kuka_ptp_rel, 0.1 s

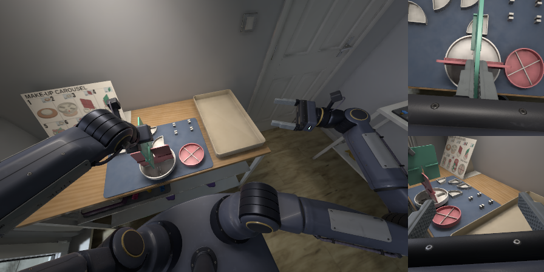R joints -55 -60 -67 101 4 71 98, 323 -406 324, 62 78 -13, 79 -61 6, 110. L joints 22 -7 59 120 144 -53 51, 374 107 290, 53 0 -85, 0 -100 0, 5. Torso joints 484. Base. Camera 40 -24 689, 56 -18 -81, -30 -95 0

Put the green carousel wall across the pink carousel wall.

L: PTP_REL {A1 0.24, A2 0.99, A3 0.39, A4 0.95, A5 -1.75, A6 0.78, A7 1.77}
L: GRIP(0.0)
